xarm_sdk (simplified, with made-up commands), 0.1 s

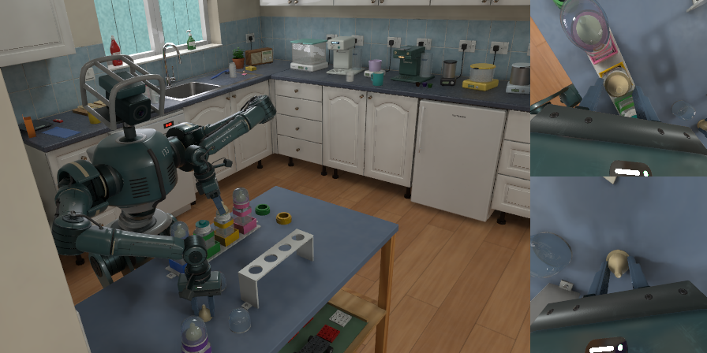R 507 -164 16, 0 1 -100, -74 -67 -1, 33. L 283 137 142, 17 23 -96, 79 -61 -1, 52. Base. Camera 1288 -745 867, -61 67 -42, 76 65 -6
right.set_servo_cartesian([507.4, -164.2, 15.9, -179.6, 0.4, -47.7])
right.set_gripper_position(251)
left.set_servo_cartesian([283.3, 137.0, 141.8, -179.5, -16.5, 52.0])
left.set_gripper_position(403)
base.move(0.0, 0.0, 0.0)

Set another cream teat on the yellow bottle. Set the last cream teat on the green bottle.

right.set_servo_cartesian([507.5, -164.2, 18.4, -179.6, 0.4, -47.7])
right.set_gripper_position(222)
left.set_servo_cartesian([283.4, 137.0, 144.8, -179.5, -16.4, 52.0])
